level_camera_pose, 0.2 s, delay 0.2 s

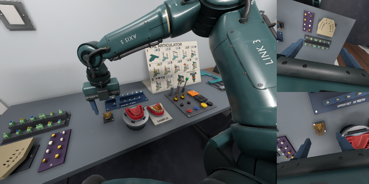R -124 270 269, 0 100 -1, 93 0 37, 74. L -384 89 131, 0 100 0, -92 0 -39, 110. Base. Head -23 35. Camera 346, 0 57 82, 100 0 0
R469567317500600499593500537074 L404522283500600500408500461110 B500500500 E500500

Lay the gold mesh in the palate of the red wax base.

R466572318500600500593500537064
